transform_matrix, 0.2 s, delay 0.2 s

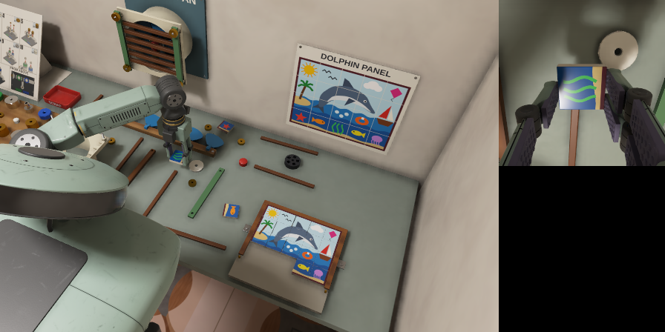R 642 101 71, 0 1 -100, 7 -100 -1, 44. Base. Camera -91 -403 1040, 61 23 -76, 39 -92 4
matrix: 0.998 0.069 0.003 0.642 0.069 -0.998 0.006 0.101 0.003 -0.006 -1.000 0.071; gripper: 0.044
base: 0.000 0.000 0.000

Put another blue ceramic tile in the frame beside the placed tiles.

matrix: 0.931 -0.365 -0.003 0.588 -0.365 -0.931 -0.001 -0.011 -0.002 0.002 -1.000 0.071; gripper: 0.038
